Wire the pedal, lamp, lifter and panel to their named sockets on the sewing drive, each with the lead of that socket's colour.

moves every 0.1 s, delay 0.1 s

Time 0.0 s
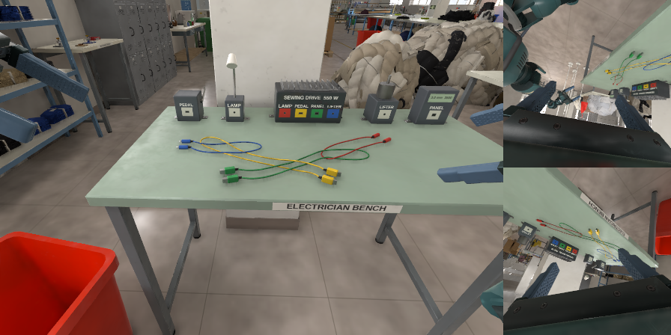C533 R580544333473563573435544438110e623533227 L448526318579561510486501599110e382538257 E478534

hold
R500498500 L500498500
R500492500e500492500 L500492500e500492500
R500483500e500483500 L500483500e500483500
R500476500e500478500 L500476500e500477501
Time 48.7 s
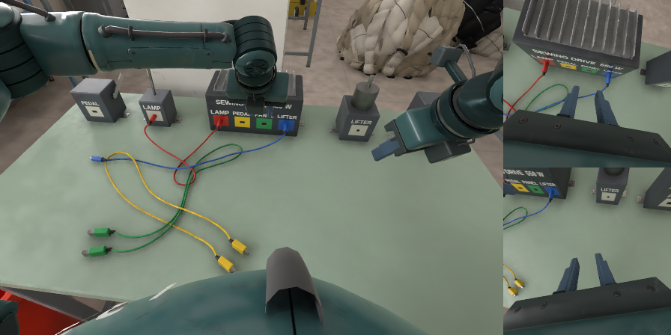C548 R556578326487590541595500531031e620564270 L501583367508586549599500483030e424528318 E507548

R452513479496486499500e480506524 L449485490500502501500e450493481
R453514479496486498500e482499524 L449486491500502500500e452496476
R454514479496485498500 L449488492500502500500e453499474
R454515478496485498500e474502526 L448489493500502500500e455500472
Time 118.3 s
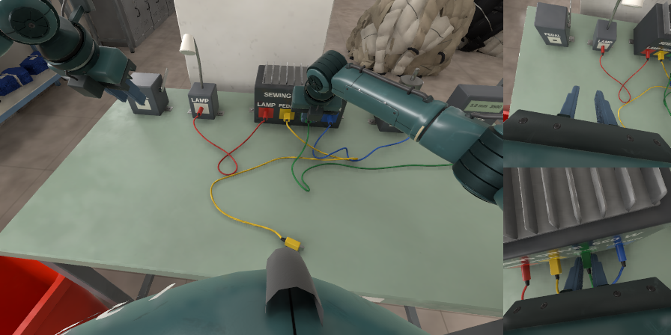C547 R542605391506587549599500487016e580557303 L442570359513586549597500474030e380544287 E507548

R501499504
R501499500
R500499498
R500498498
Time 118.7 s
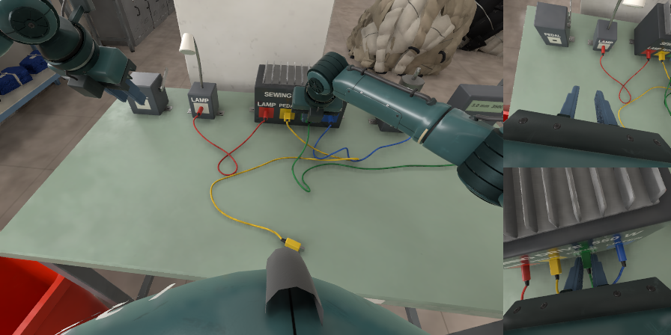C548 R542605390506586551599500487016e583557301 L442570359513587548597500474030e380544286 E507548

hold
R500498498
hold
R500499499
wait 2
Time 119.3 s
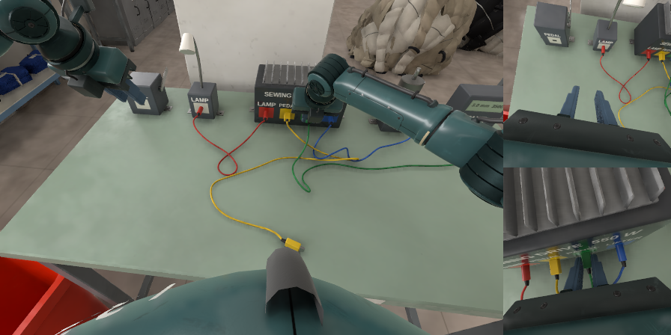C548 R542605390506585552599500487016e583557301 L442570359513587548597500474030e380544286 E507548

hold
R500500500500500500500
hold
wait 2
R500500500500500500514
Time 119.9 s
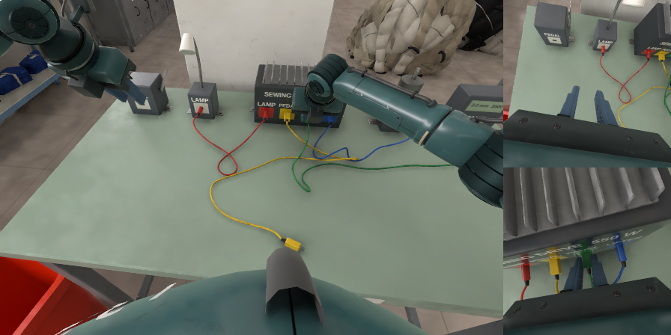C548 R542605391506585552599500487016e583557301 L442570359513587548597500474030e380544286 E507548

hold
hold
hold
hold
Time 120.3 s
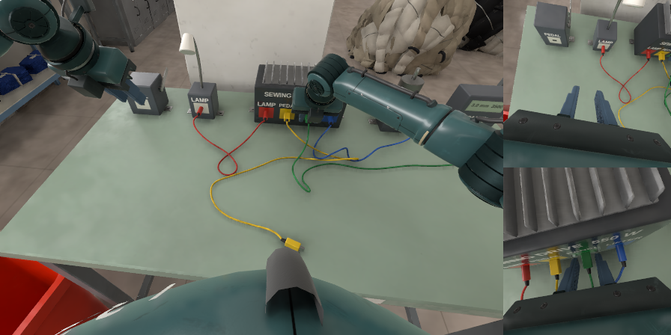C548 R542605391506585552599500487030e583557301 L442570359513587548597500474030e380544286 E507548

R500492495
R499480489
R498472479498496500500
R494474467496490500500
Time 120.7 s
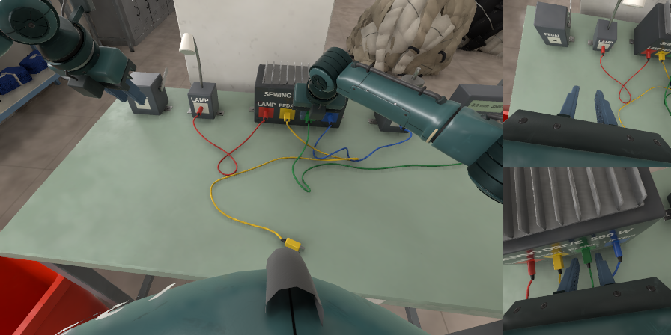C548 R541598386505586551599500489030e587555300 L442570359513587548597500474030e380544286 E507548

R492480460494486500500
R491487458492484499500
R490493459491483499500e517495492
R490496459491482499500e516495492
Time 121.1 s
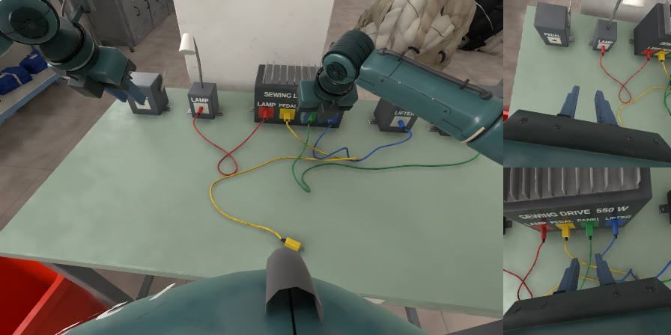C548 R538592369496590543599500511030e596553297 L442570359513587548597500474030e380544286 E507548

R491499458492482499500e515496492
R491501457492483498500e512499493
R491502457492483497500
R491503458492482497500
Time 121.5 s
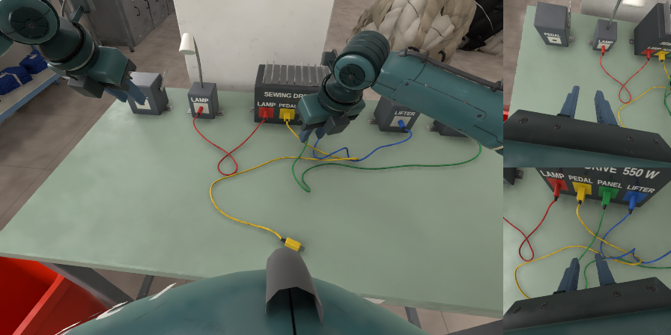C548 R534591352489595531593499536030e601552294 L442570359513587548597500474030e380544286 E507548

R491504458492482496500
R491506458492483496500
R492507458492483496500
R493507459493483495500
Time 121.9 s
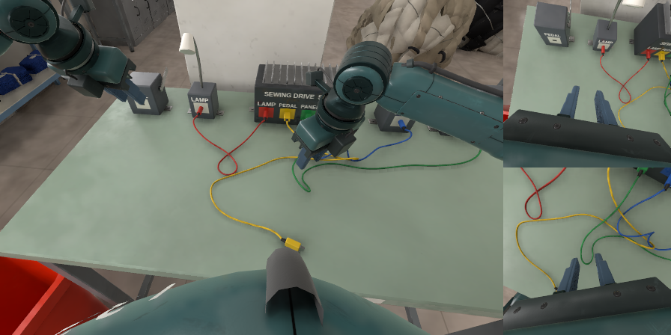C548 R530593334488598517581500558030e603553292 L442570359513587548597500474030e380544286 E507548

R493508460494483495500
R492509460494483495500
R493511460494483494500e495501503
R493512461495483494500
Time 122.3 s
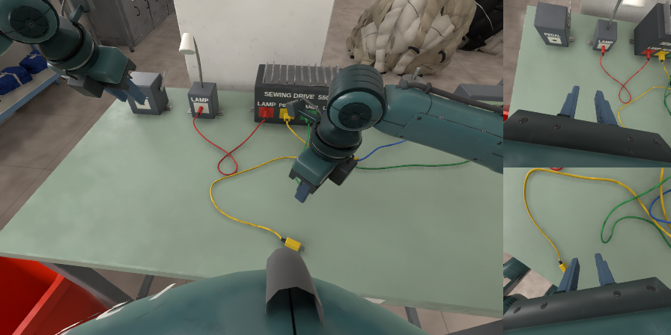C548 R527597317493600506564500577030e602554293 L442570359513587548597500474030e380544286 E507548

R494514464495484494500
R494517468496486495500
R495517476497490496500
R497516484
